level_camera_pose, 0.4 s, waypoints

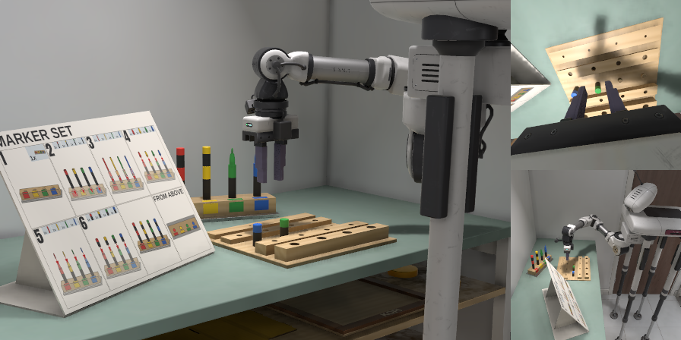R 32 297 1672, 0 100 0, 76 0 65, 34. Base. Camera 429, 0 17 99, 100 -1 0
R508574668500600500576500565034 B500500500

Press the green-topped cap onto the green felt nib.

R515585658500600499576500565034
